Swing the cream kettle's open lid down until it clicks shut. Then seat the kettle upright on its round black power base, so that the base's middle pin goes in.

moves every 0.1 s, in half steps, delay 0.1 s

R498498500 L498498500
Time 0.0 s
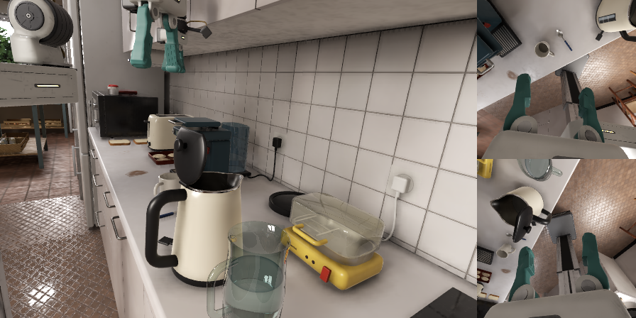C515 R468500351500600500476500403072e399434315 L451497450500600500475500403072e384406435

R495498490 L497500490500498498500
R490498475 L500502476500494498497
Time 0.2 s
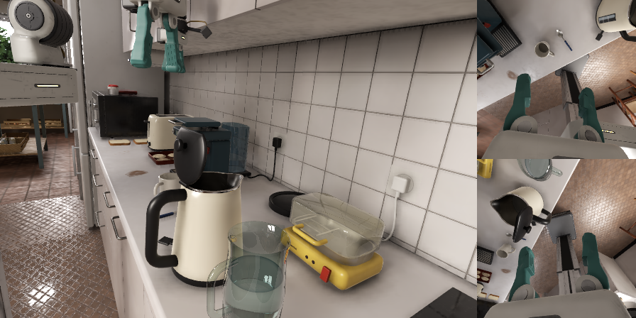C515 R468500351500600500476500403072e399434315 L451497450500600500475500403072e384407435

R484498451 L502506454502488496500
R480498429 L504510431501484494496
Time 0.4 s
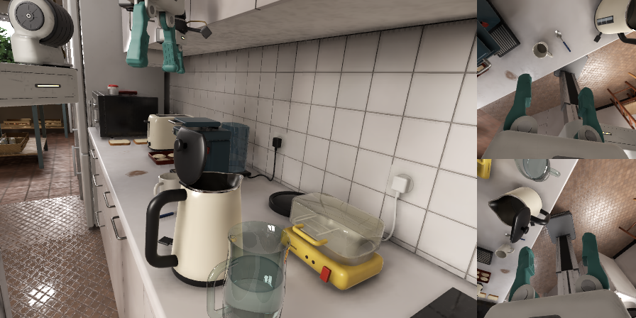C515 R467500348500600500476500403072e398434314 L452498447501600500478500403069e384406435

R477498416 L504514411501480492500
R475500414 L505518399501476490500
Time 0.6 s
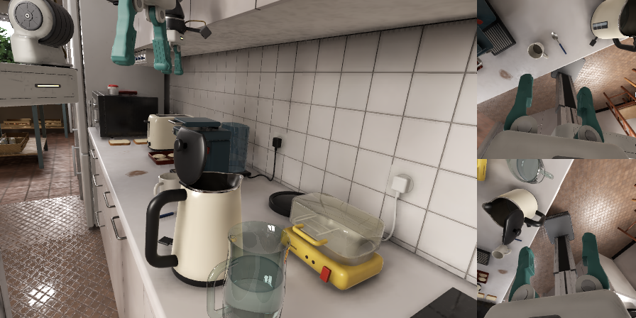C515 R465500341500600500476500403072e395433311 L453499440503600501484502401066e383406434

R478500428 L507520393501474490500
R484498449 L509520393501474490495
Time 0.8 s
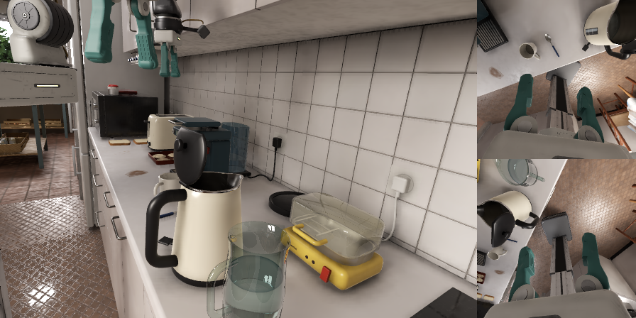C515 R463500332500600500476500403072e390433307 L453501429506600502493503400066e384406433

R492498473 L509518395501474490500
L509518395501474490497
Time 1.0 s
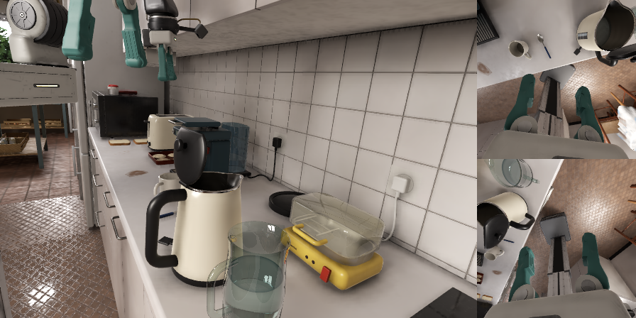C515 R462500327500600501476500403072e388433305 L454503418509599504502504400061e386407432

R498498500 L509520393499472490500
L509520395499474490500
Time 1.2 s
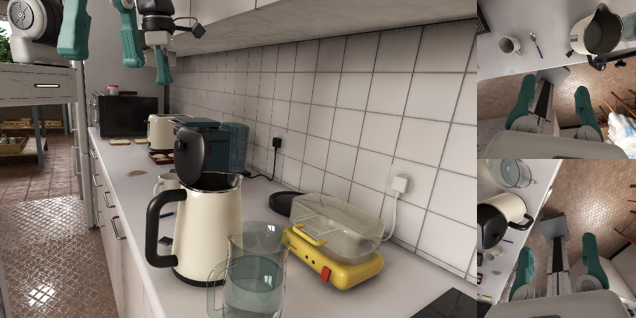C515 R462500327500600500476500403072e387433304 L455505407512599506511504401058e389407429

L509520395501474490500
L509520393501474490494
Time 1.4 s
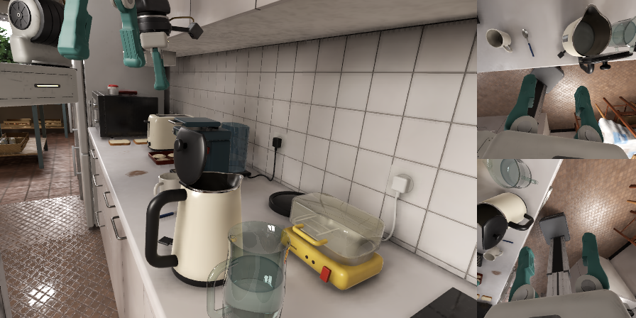C515 R462500327500600500476500403072e387433304 L457507397515599507521504402058e393409426

L509522395501472490500
L511528399501472488497
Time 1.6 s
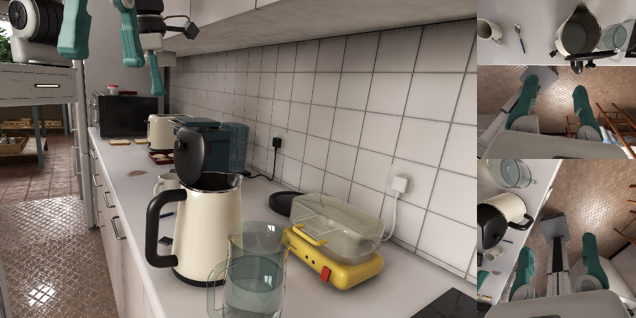C515 R462500327500600500476500403072e387433304 L458509386517598510530504405052e398411422

L517540414501470488500
L520556434501470488500
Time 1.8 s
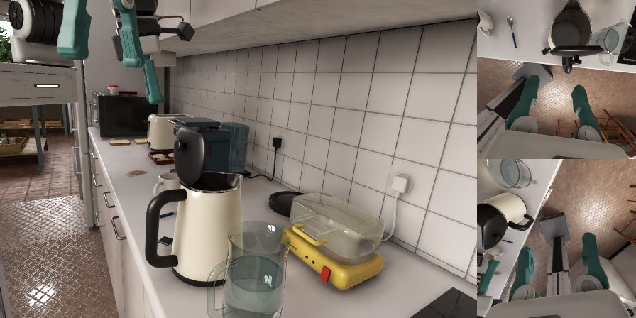C515 R462500326500600500476500403072e387433304 L459513376520597512539503408049e403414416

L525568462501472488500
L527572488501474488497
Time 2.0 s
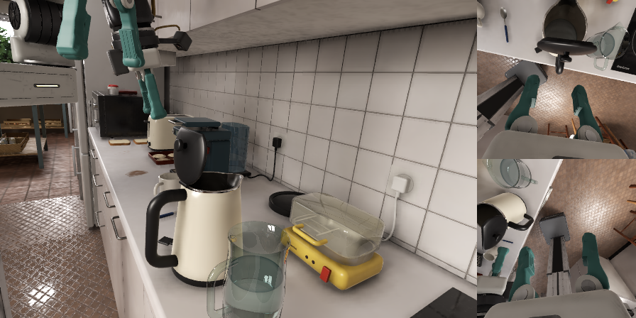C515 R462500326500600500476500403072e387433304 L461519369521596515549503413049e407419409

L522562504501480490500
L515544511499486494500
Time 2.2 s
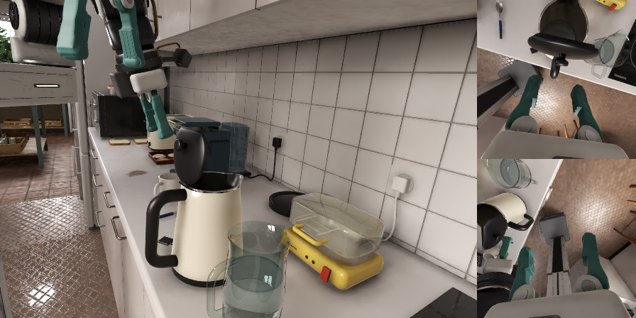C515 R462500326500600500476500403072e387433304 L464526368523596518557501418046e410424404

L507524511
L503508506500498498500
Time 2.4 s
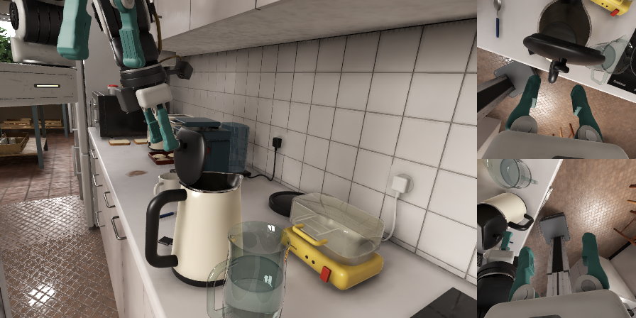C515 R462500326500600500476500403072e387433304 L466530369524595519560500420046e412427401

L500500504
hold
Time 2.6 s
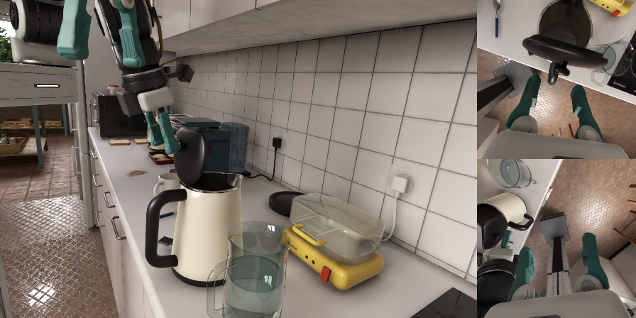C515 R462500327500600500476500403072e387433304 L466531369524595519560500420046e412427400

hold
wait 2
R496496504 L496496504
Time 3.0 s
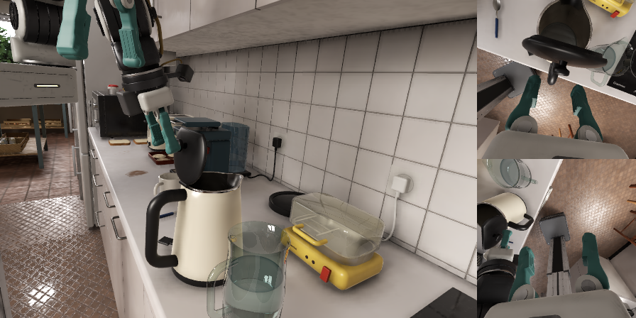C515 R462500326500600500476500403072e387433304 L466531369525595519560500420046e412428400

hold
hold
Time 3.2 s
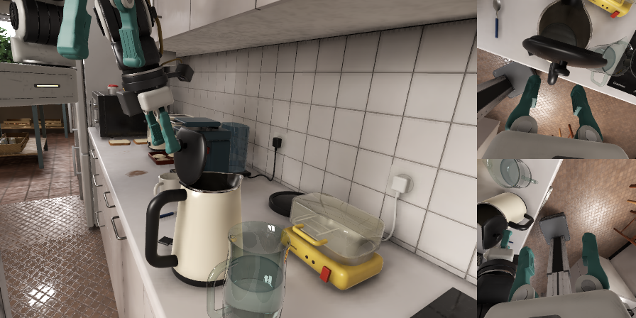C515 R462500327500600500476500403072e387433304 L466531369525595519560500420046e412427400

R496498504
hold
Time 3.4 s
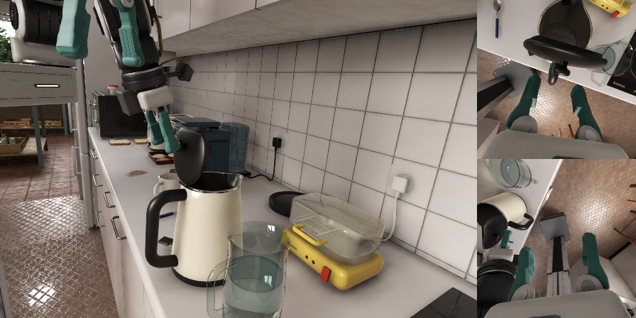C515 R461500327500600500476500403072e387433304 L466530370525595519560500420046e412427401

hold
L511498513
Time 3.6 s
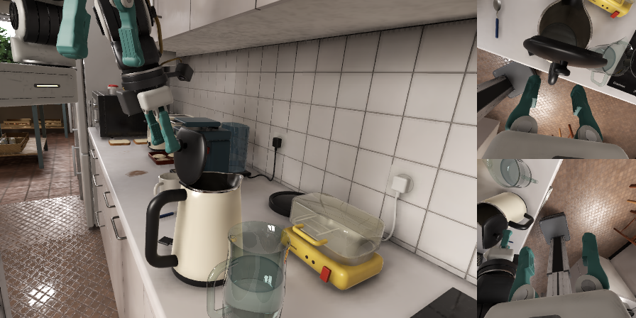C515 R461500327500600500476500403072e387433305 L466531370525595519560500420046e412427401

L524498524
L539500535
